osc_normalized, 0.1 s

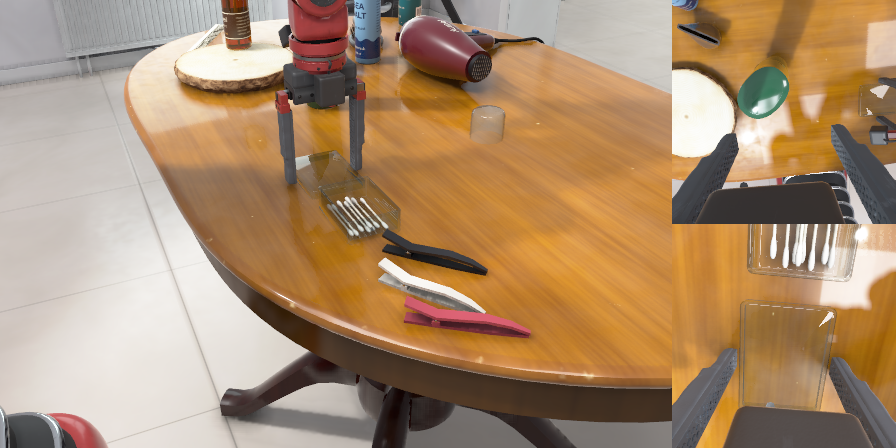R 623 -112 16, 0 0 -100, -100 0 0, 80. L 683 107 297, 0 0 -100, 0 -100 0, 80. Camera 342 -860 422, 31 79 -53, 92 -38 -3

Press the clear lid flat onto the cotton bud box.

[0.000, 0.000, 0.000, 0.000, 0.000, 0.000, -0.99, 0.000, 0.000, 0.000, 0.000, 0.000, 0.000, -1.00]
